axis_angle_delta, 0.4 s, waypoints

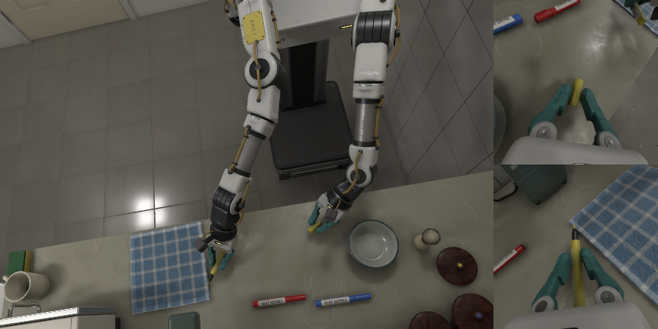R 715 -383 48, 65 -36 -67, -49 -87 0, 13. L 656 -106 40, 41 -62 -67, -84 -55 0, 13. Camera 854 -178 992, -39 -9 -92, 13 98 -15

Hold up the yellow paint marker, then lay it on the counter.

right position: 0.0 0.0 0.3; rotation: -0.96 0.10 -0.24 0.1; gripper: 0.0
left position: 0.0 0.0 1.1; rotation: 0.03 0.99 0.10 0.1; gripper: 0.0
